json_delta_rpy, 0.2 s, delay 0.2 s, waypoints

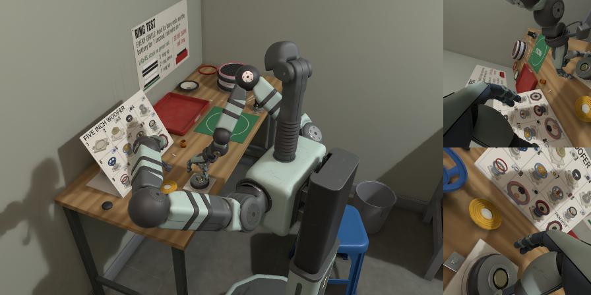R 445 -60 73, 1 1 -100, 100 0 1, 77, tips 13 -6 104, 20 83 106, 5 84 105, -9 34 55. L 466 139 289, 40 -10 -91, -27 94 -22, 75, tips 13 6 104, 20 -80 105, 5 -84 105, -8 -34 55. Base. Camera -292 818 1089, 46 -65 -61, -81 -58 1

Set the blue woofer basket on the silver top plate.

{"right": {"position": {"x": 7.0, "y": 41.8, "z": 0.0}, "rotation": {"roll": -5.7, "pitch": -2.0, "yaw": 15.3}, "grip": 0.55, "thumb": {"thumb_x": 0.1, "thumb_y": 18.0, "thumb_z": 0.1}, "index": {"index_x": 0.0, "index_y": -16.3, "index_z": 0.0}, "middle": {"middle_x": 0.0, "middle_y": -17.8, "middle_z": 0.0}, "ring": {"ring_x": 0.3, "ring_y": 0.0, "ring_z": -0.4}}, "left": {"position": {"x": 18.6, "y": 25.6, "z": -70.0}, "rotation": {"roll": 4.3, "pitch": -0.5, "yaw": -14.1}, "grip": 0.53, "thumb": {"thumb_x": 0.0, "thumb_y": -17.5, "thumb_z": 0.1}, "index": {"index_x": 0.0, "index_y": 13.5, "index_z": -0.2}, "middle": {"middle_x": 0.2, "middle_y": 17.7, "middle_z": 0.0}, "ring": {"ring_x": 0.0, "ring_y": 0.0, "ring_z": 0.1}}, "base": {"forward": 0.3, "left": 0.0, "turn_left": 0.0}}
